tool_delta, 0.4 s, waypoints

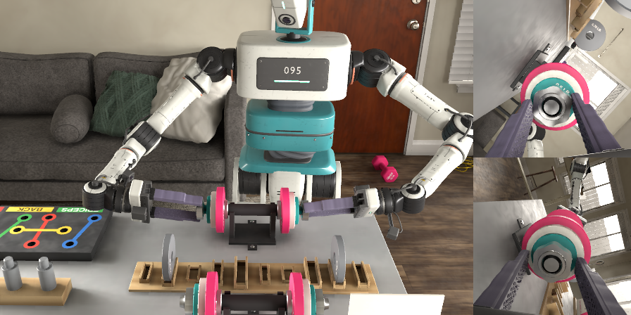R -103 674 1096, 99 14 -3, 11 -89 -44, 65. L 179 674 1089, -99 14 1, -10 -68 -73, 54. Base. Camera 752, 0 43 90, 100 0 0

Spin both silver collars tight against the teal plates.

R500500500500500597480 L500500500501500597491 B500500500
